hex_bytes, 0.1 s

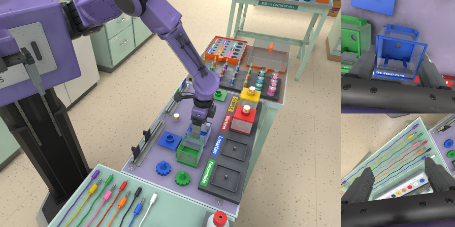R -315 294 368, 0 100 0, 76 0 65, 94. L 110 640 618, 0 100 0, 40 0 92, 73. Base. Camera 704, 0 68 74, 100 0 0

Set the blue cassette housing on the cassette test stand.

8008008008008008000007B47F5733800800800539800800800
